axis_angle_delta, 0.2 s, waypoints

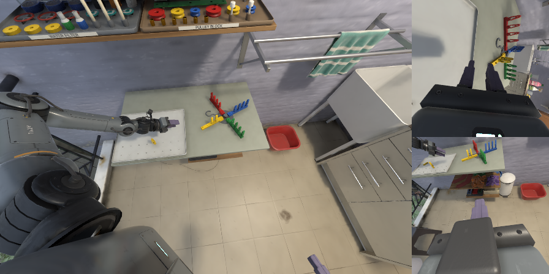R 310 -327 229, 49 76 -43, 84 -55 0, 0. L 444 476 89, 75 -18 -63, 47 -52 71, 28. Base. Camera 209 40 804, 35 29 -89, 63 -77 0

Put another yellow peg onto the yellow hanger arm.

right position: 0.0 0.0 0.0
left position: -4.6 4.6 0.2; rotation: -0.64 0.33 0.70 26.2
